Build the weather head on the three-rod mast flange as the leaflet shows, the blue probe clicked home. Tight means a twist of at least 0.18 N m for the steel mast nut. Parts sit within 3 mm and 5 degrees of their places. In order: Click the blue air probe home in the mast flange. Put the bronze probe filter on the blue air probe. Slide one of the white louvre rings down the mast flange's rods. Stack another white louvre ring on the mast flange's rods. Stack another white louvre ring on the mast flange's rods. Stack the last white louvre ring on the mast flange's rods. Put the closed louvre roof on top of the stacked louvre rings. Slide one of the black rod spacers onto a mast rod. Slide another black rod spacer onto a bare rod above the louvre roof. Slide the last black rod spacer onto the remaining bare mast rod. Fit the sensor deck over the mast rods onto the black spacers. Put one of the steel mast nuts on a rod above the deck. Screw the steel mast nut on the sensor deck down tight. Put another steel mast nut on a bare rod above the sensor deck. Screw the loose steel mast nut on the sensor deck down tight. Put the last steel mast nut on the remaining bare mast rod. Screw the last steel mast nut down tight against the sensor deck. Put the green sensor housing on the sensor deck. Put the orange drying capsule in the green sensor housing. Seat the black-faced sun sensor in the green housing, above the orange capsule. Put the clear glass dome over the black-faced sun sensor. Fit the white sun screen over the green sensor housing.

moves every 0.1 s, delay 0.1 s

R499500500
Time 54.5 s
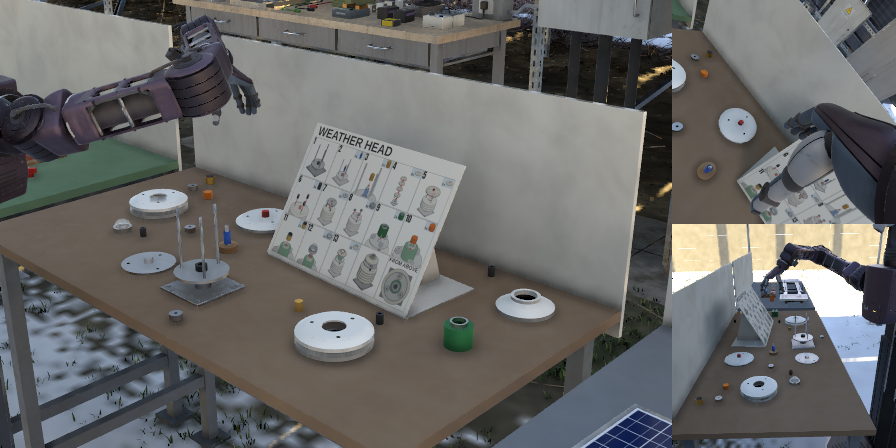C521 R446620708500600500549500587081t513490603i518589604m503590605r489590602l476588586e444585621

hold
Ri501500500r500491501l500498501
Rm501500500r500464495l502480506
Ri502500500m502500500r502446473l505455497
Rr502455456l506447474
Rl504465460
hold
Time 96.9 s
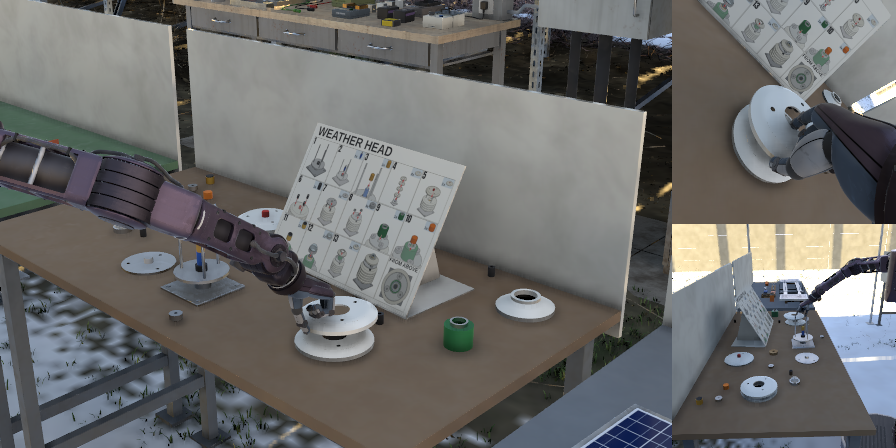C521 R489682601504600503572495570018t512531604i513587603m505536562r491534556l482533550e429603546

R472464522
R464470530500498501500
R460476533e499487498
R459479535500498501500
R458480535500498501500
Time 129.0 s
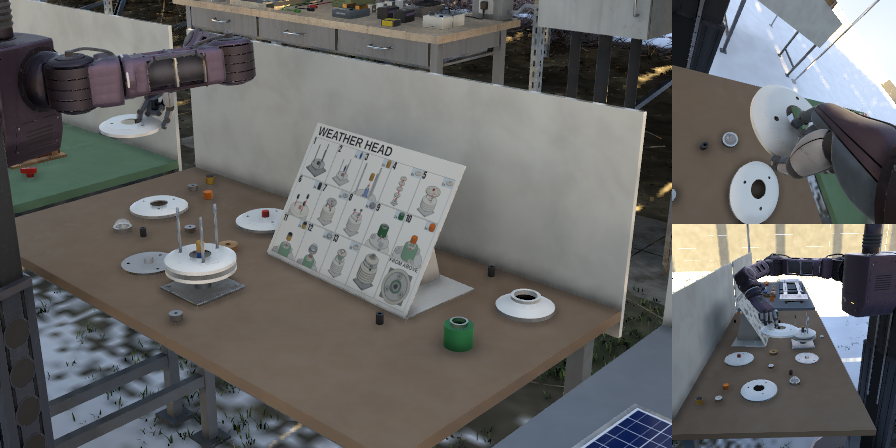C521 R400639759497600500400497497016t513532604i513587603m505536562r491534556l482533550e448591702

B493491481
B489485468
B484480455
B480475444
B477471436
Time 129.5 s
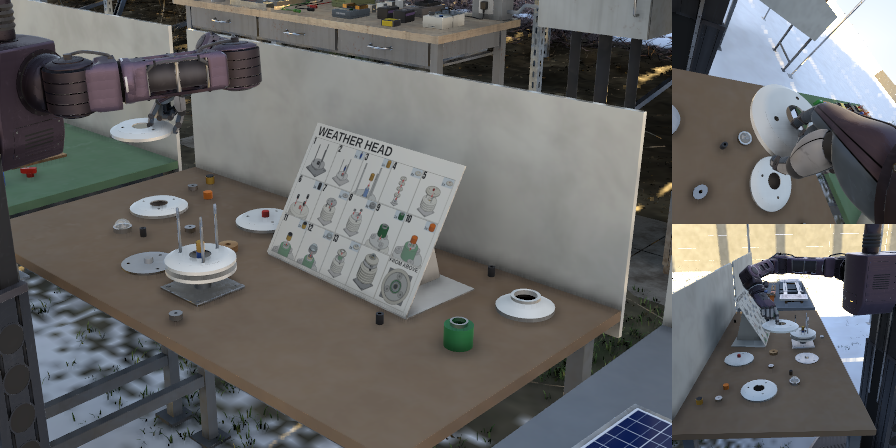C521 R410639747497600500400497506016t513532604i513587603m505536562r491534556l482533550e454591684

B475469430
B473468427
B472468426
B473468427
B475470431
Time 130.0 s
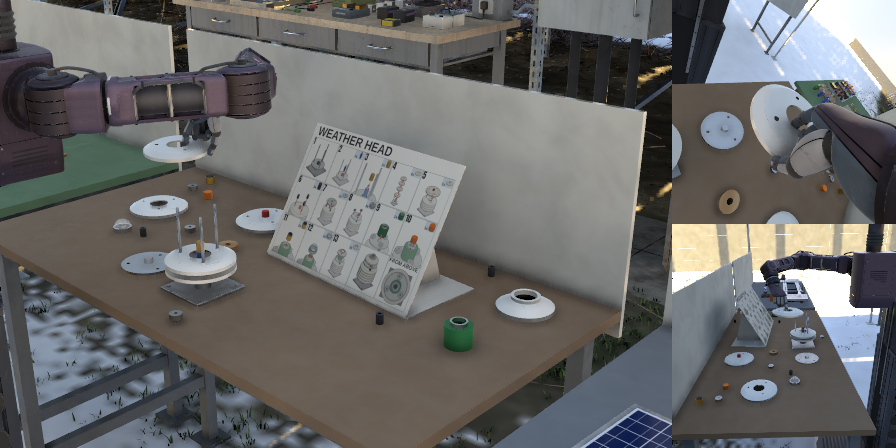C521 R435639703497600501405497532016t513532604i513587603m505536562r491534556l482533550e460591633

B478473439
B481477448
B485482459
B490487472
B495493485
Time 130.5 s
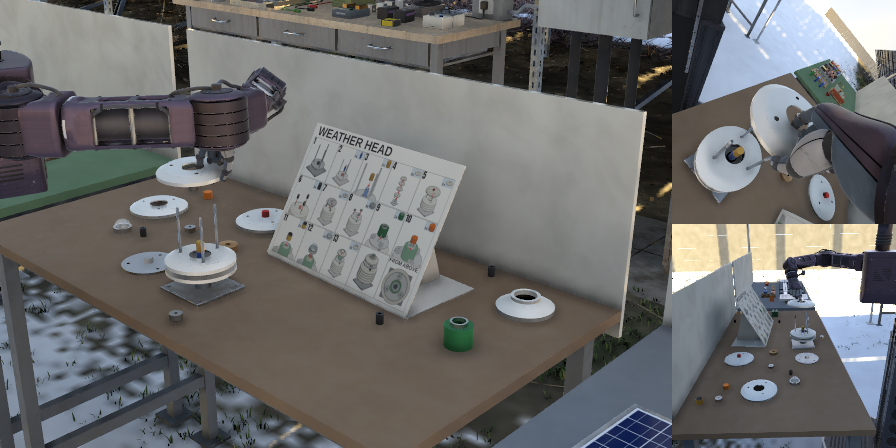C521 R445638664498600502414497552016t513532604i513587603m505536562r491534556l482533550e455591590

hold
hold
hold
hold
hold
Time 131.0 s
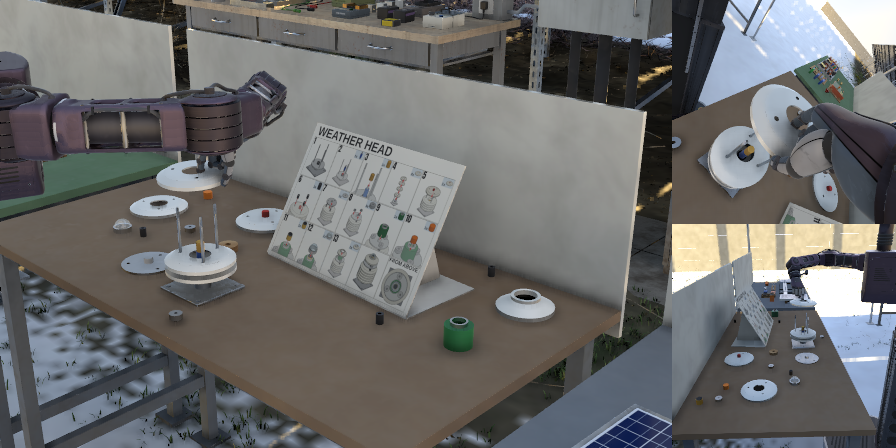C521 R446639660498600502416497554016t513532604i513587603m505536562r491534556l482533550e454591585

hold
hold
hold
R499512501498500500500
R500525500496500500500
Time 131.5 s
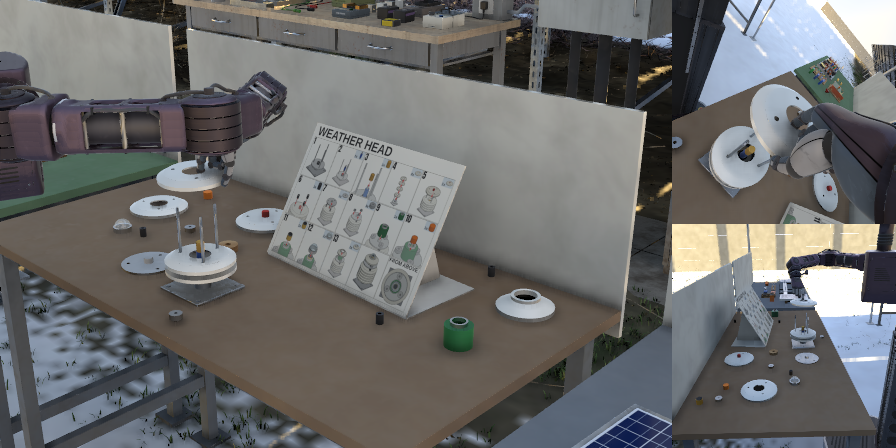C521 R446639659498600502416497554016t513532604i513587603m505536562r491534556l482533550e454591585

R500529500496500500500
R500525500497499500500
R499514500
hold
hold
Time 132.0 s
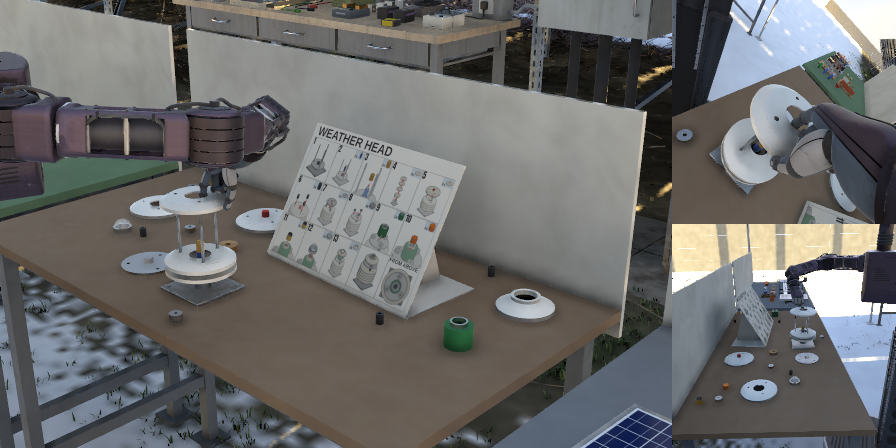C521 R447651659497600496415500553016t513532604i513587603m505536562r491534556l482533550e454597588

hold
R499503501499501500500
R499508500
R499510500
R499508500e500502501
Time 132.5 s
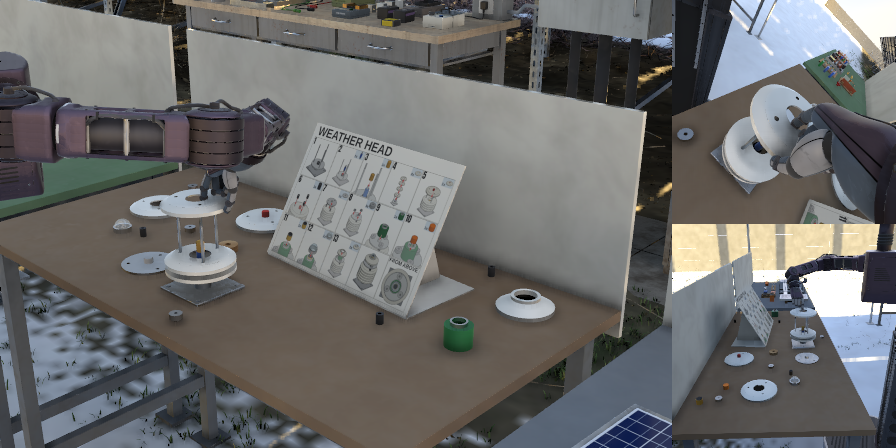C521 R447652659498600495416500554016t513532604i513587603m505536562r491534556l482533550e454598588

R498505500e500499500
hold
hold
R499499501
R499500501
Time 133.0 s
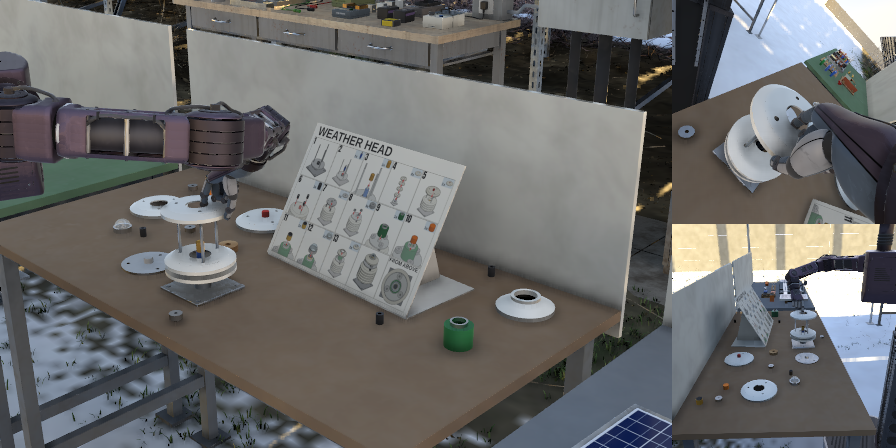C521 R447655659498600495416500554016t513532604i513587603m505536562r491534556l482533550e454598588

R499506501
R499513500
R499518500
R499521500
R498523500
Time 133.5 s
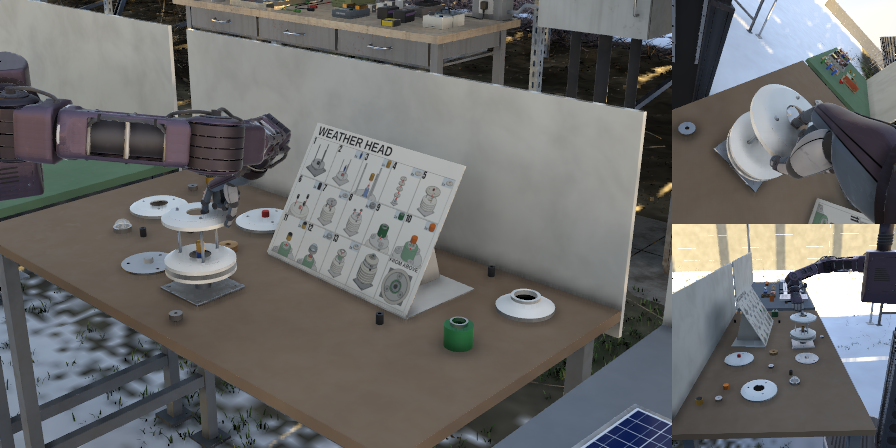C521 R447659659497600495416500554016t513532604i513587603m505536562r491534556l482533550e454601589

R498523501
R499522501
R499522500e498511503
R499519500e499508504
R499516501
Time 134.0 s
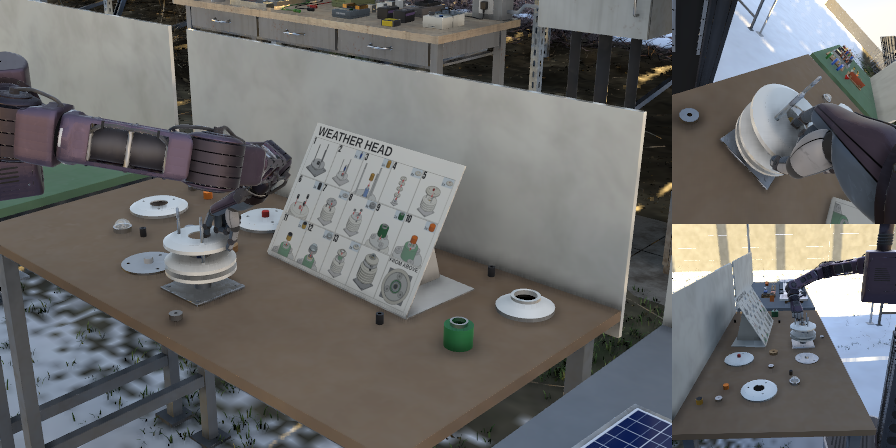C521 R447672659497600495416500554016t513533604i513587603m505536562r491534556l482533550e453608590

R499509501
hold
hold
Rt500496500i500500501
Rt500494500i500500501
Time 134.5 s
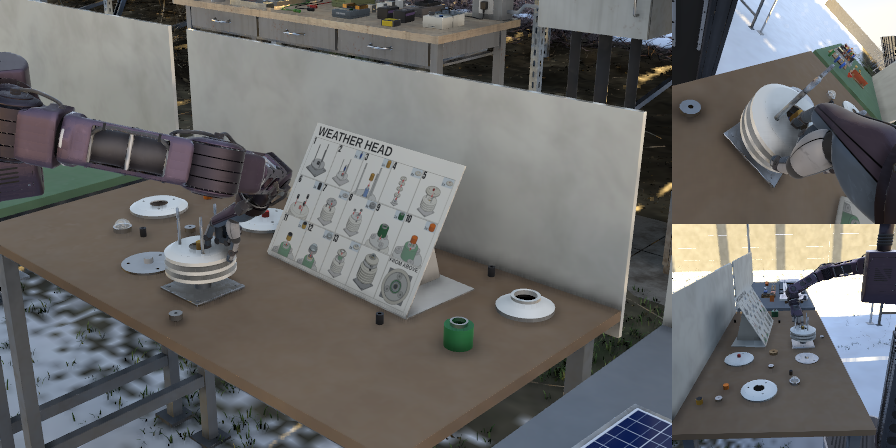C521 R447677659497600495416500554016t513533604i513587603m505536562r491534556l482533550e452610591

Rt501494500i500499500
Rt501494500
R499500500t499492500
Rt498491500
Rt498492500
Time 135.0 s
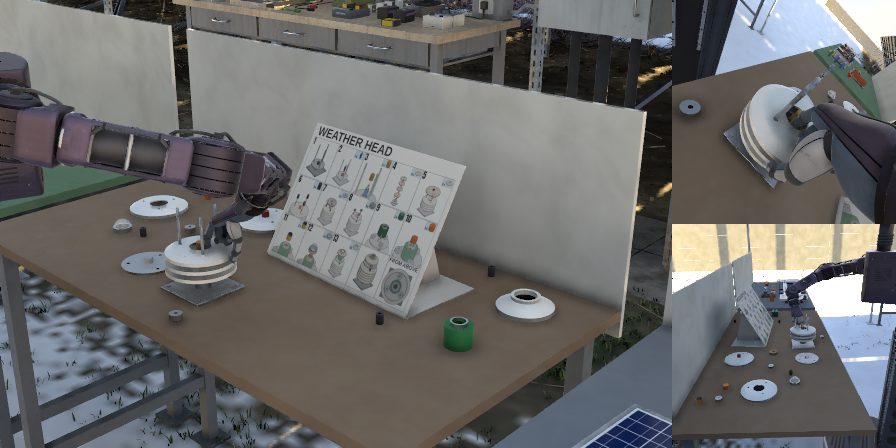C521 R447677659497600495416500554026t513523604i513587603m505536562r491534556l482533550e452610591

Rt499496499
hold
hold
hold
R498493501
R498484501
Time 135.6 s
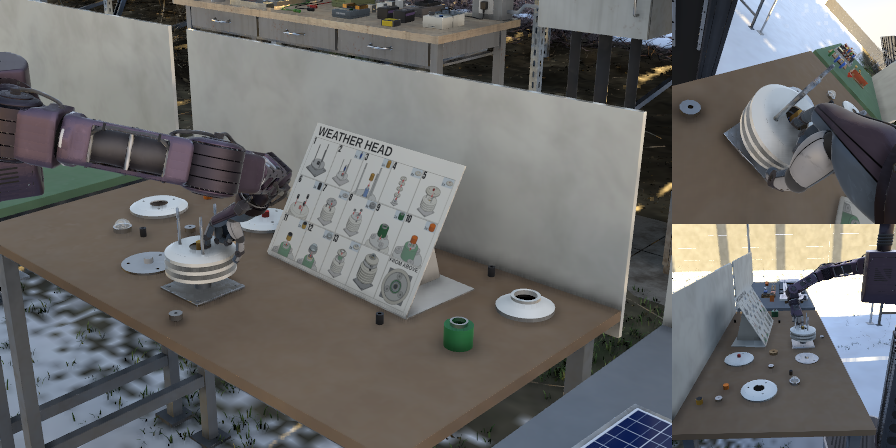C521 R447677659497600495416500554032t512518603i513587603m505536562r491534556l482533550e452610591

R498473501
R498464500t500500501
R498459501e503476495
R499461500
R499468501t499500500
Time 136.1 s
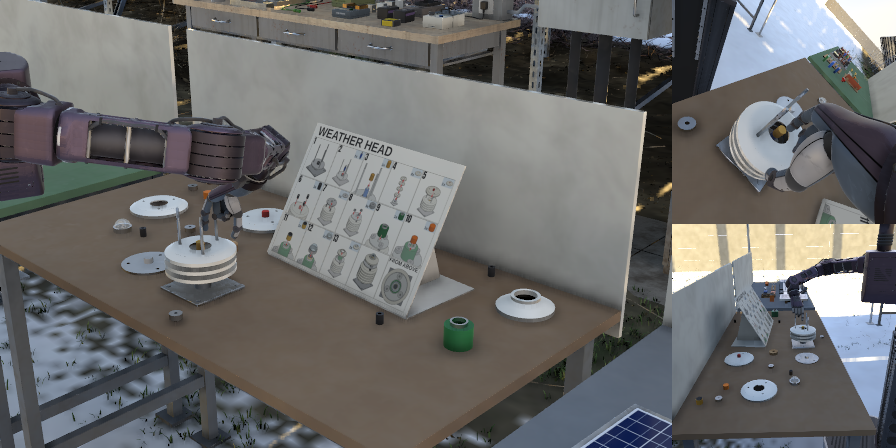C521 R446662659498600496416501554032t511517604i513587603m505536562r491534556l482533550e454602589

R499477501
R498488501
hold
R499499500
hold
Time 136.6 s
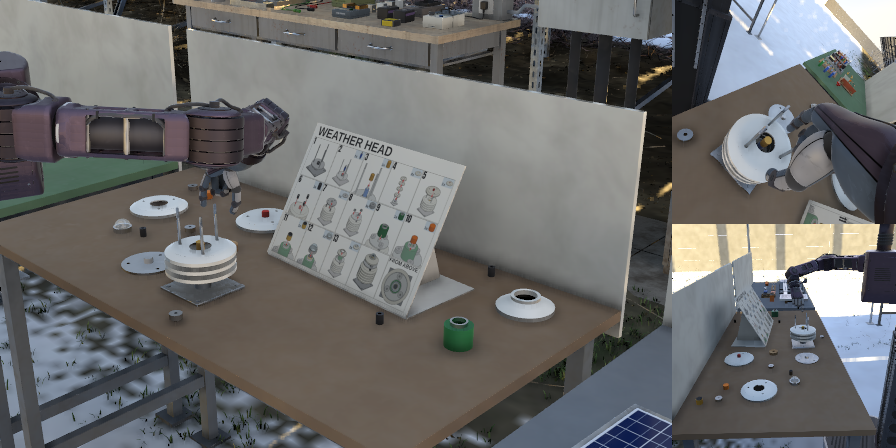C521 R446652659498600495416500554032t511517604i513587603m505536562r491534556l482533550e454597588

R499498500
R498492501
R498484501
R499482501
R499485500
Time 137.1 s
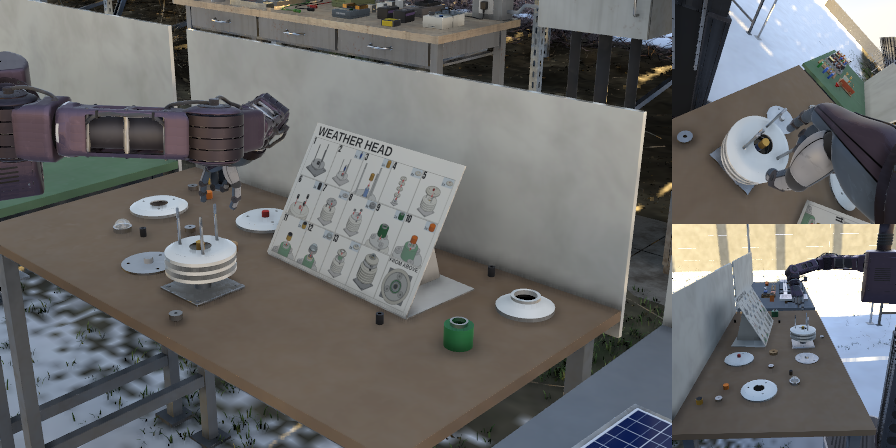C521 R446648659497600495416500554032t511517604i513587603m505536562r491534556l482533550e454596588

R499491500
hold
R498499501
hold
B500501501
B502503507
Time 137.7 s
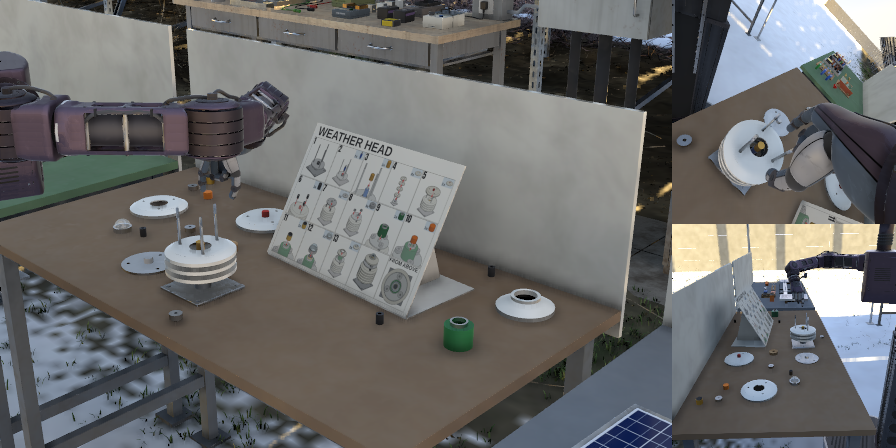C521 R446644659497600495416500554032t511517604i513587603m505536562r491534556l482533550e454594587

B506509519
B511516532
B514522544
B517527556
B520532565
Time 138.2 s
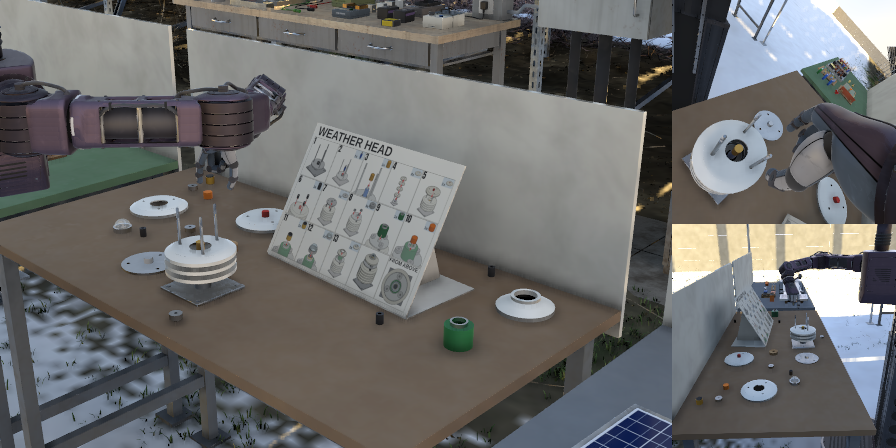C521 R443644675498600495411500546032t511517604i513587603m505536562r491534556l482533550e457594605

B521535569
B522536573
B522536574
B522536573
B520534568
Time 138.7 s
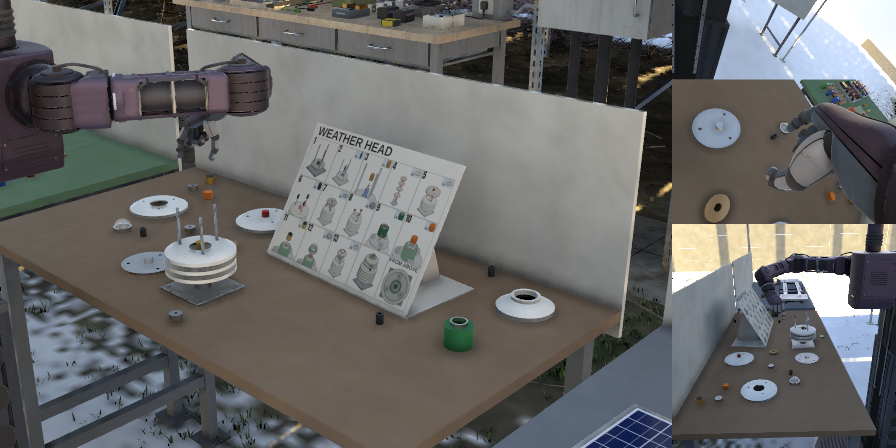C521 R426644722499600495402500521032t511517604i513587603m505536562r491534556l482533550e458594658

B518530560
B516526552
B513520541
B509514529
B505507515
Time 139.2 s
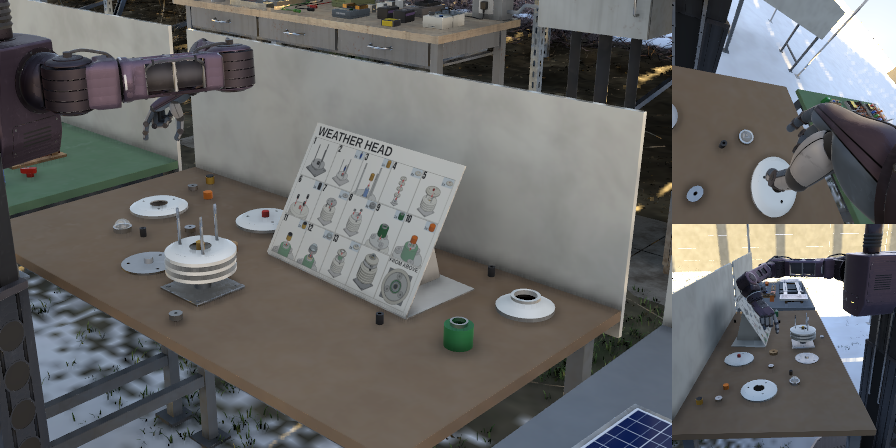C521 R402644756501600494400501500032t511517604i513587603m505536562r491534556l482533550e448594699

hold
hold
hold
hold
hold
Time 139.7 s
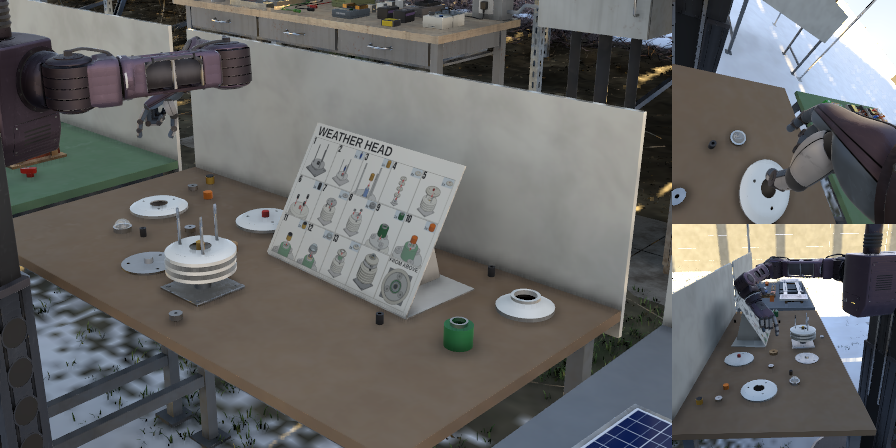C521 R399644759500600495400500497032t511517604i513587603m505536562r491534556l482533550e446594704

hold
hold
hold
R500511504501504500500t502483500i500492502
R501524510501508500500
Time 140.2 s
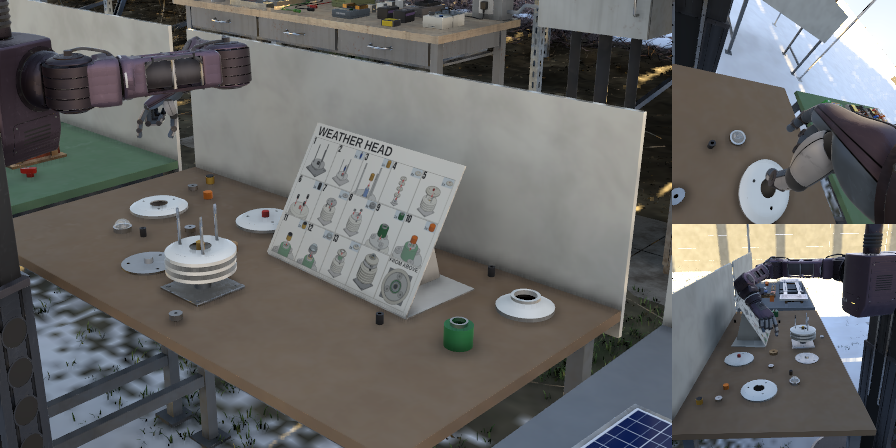C521 R399644759501600495400500497032t511517604i513587603m505536562r491534556l482533550e446594704

R502536515501512500500t502485500
R503543518502515501500
R503546520503516501500e495523503
R503546520503516500500e493522505
R503546520503516500500e491524506
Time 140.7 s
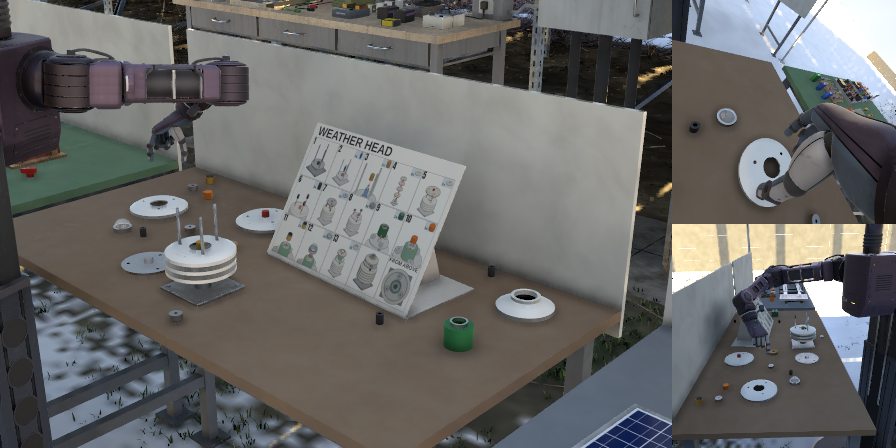C521 R401663767498600497402499519044t513501604i513579605m505536562r491534556l482533550e444604706

R503544518503514500500
R503537513502511500500
R501528507501507500500
R499516503
hold
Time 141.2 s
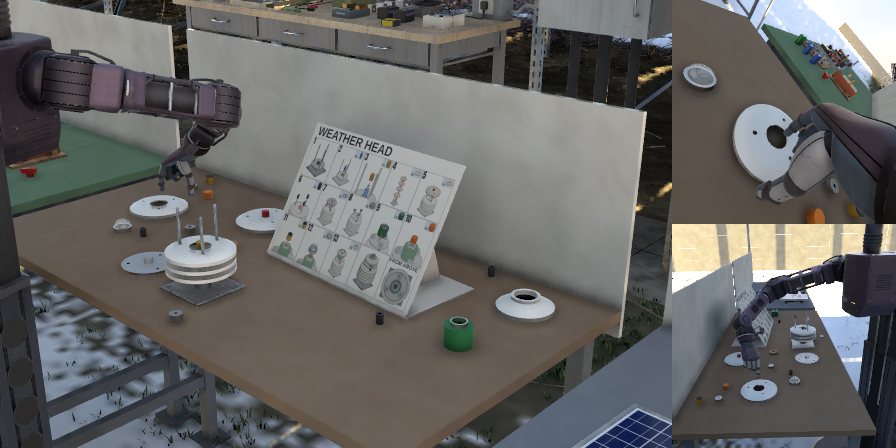C521 R403684775497600500408497540045t513500604i513579605m505536562r491534556l482533550e439616709

R499500500501500499500
hold
R499499500
hold
hold
R499509500
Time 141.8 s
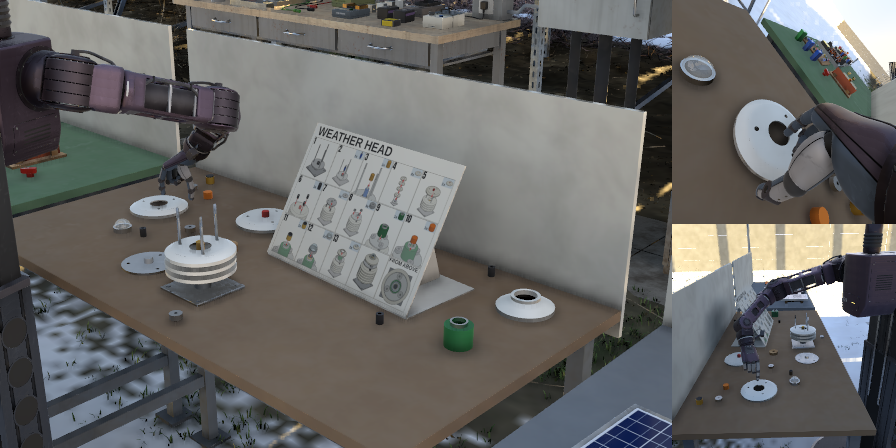C521 R403686776498600501409498541045t513500604i513579605m505536562r491534556l482533550e439617709

R499518500
R499521500500499500500
R498518500
R498511499500500500500
hold
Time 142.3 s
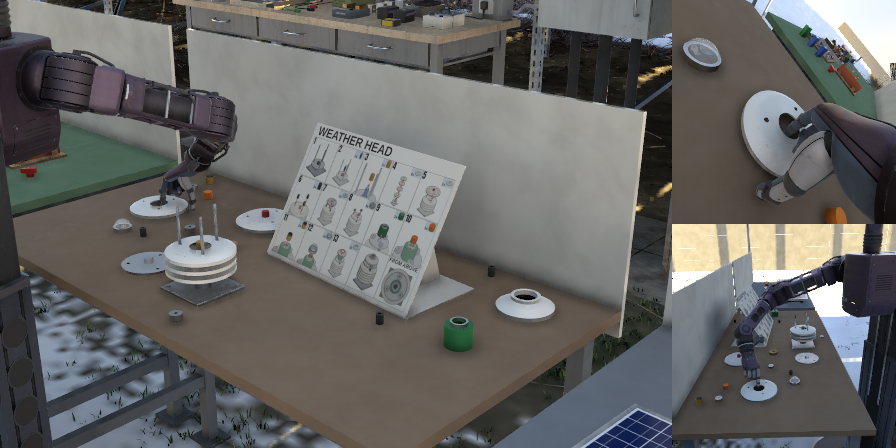C521 R403694776498600501408497540045t513500604i513579605m505536562r491534556l482533550e435623710

hold
Rt501506500
Rt502514501
Rt501513501
Rt501513500
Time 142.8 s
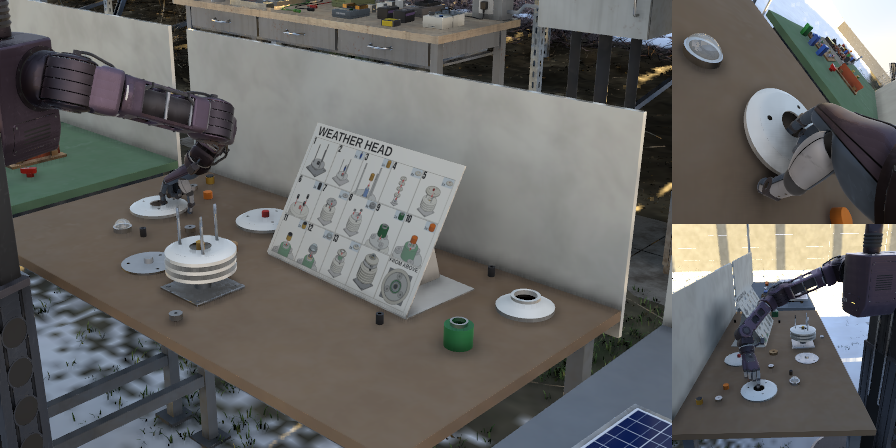C521 R403695776497600501408497540037t514508605i513579605m505536562r491534556l482533550e435623710

Rt501513500
Rt501513499
Rt502513498
R499500500t501513498
Rt500513497
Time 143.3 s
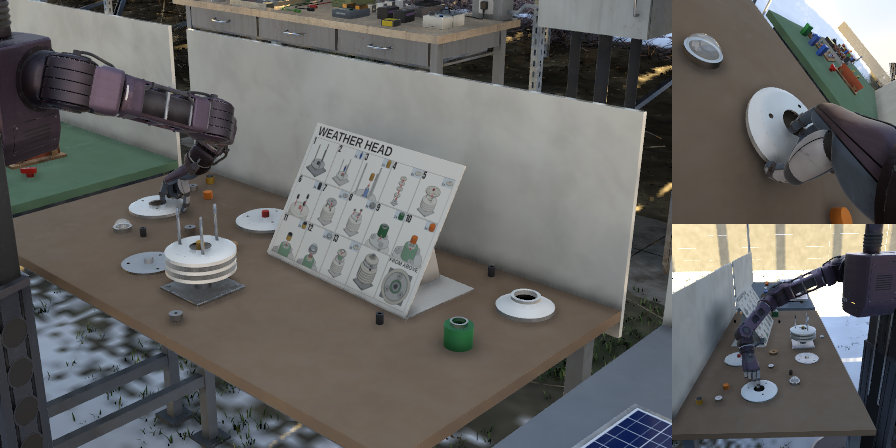C521 R403695776498600501408497540022t515524604i513581605m505536562r491534556l482533550e435623710

Rt499513497
Rt498513497
Rt499513496
R499498498t499513496
R501493493500499500500t500513496
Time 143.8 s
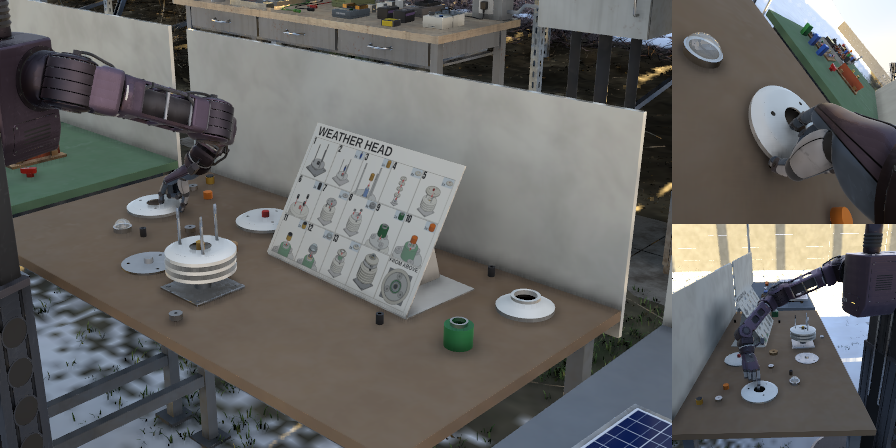C521 R403695776498600501408497540018t513531604i513586604m505536562r491534556l482533550e435623710

R503486485500497500500e515486488
R505477475500495500500
R507470468500494500500
R508466464500494500500
R508465462500493500500
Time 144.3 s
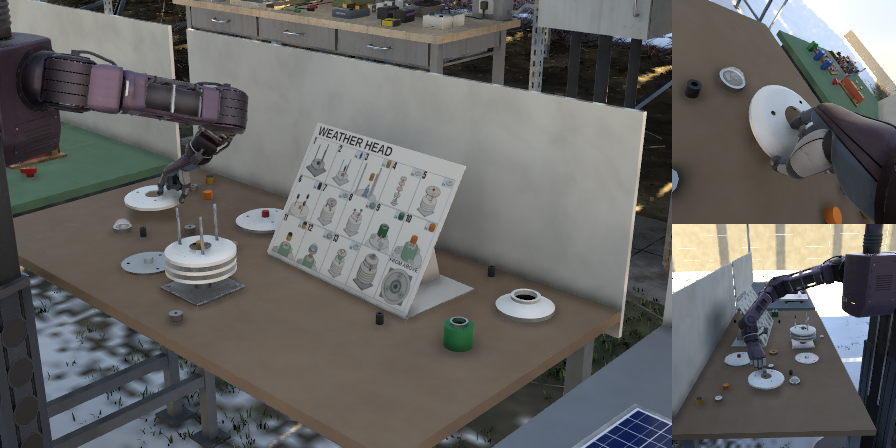C521 R406684765498600501406497533017t512532604i513587603m505536562r491534556l482533550e444616702

R508465462499492499500
R508465462499492499500e517475466
R509464461499493500500
R509464461499493500500
R508464461499493500500
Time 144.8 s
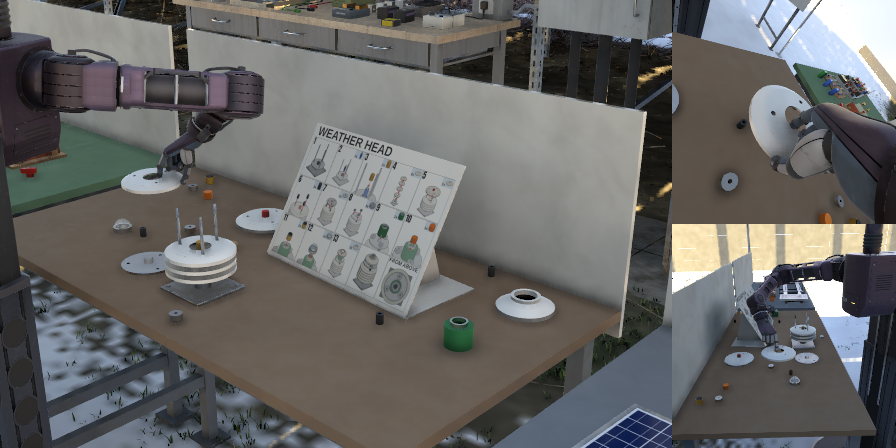C521 R411666744499600501402499521017t512532604i513587603m505536562r491534556l482533550e454604684

R508464462499492500500
R508465463499492500500
R508467465500493500500
R506473470499495500500
R505480478499496500500
